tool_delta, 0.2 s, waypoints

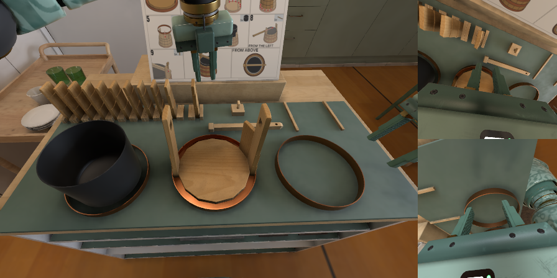R 385 309 219, -33 94 -1, 4 0 -100, 60. L -9 231 383, 4 100 7, 98 -6 16, 24. Base. Camera 413, 0 78 62, 100 0 0

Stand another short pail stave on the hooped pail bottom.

R500500500 L538477510500503510500 B500500500
